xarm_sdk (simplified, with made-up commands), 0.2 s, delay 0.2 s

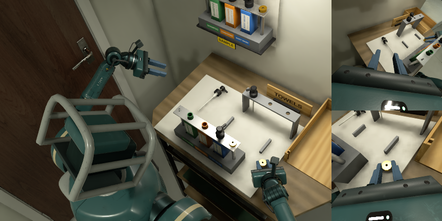R 475 -189 29, 58 58 -58, 71 -71 0, 25. L 506 308 230, 57 -59 -58, -72 -70 1, 36. Base. Camera -20 -464 1203, 32 51 -80, 66 -72 -20
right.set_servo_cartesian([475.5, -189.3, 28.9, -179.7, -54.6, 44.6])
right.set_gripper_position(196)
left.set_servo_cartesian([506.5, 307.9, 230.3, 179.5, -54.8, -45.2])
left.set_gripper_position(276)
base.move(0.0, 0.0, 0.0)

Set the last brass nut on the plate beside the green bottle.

right.set_servo_cartesian([488.5, -171.4, 77.1, -179.8, -54.5, 45.7])
right.set_gripper_position(135)
left.set_servo_cartesian([506.5, 307.9, 230.4, 179.5, -54.8, -45.3])
base.move(0.0, 0.2, 0.0)
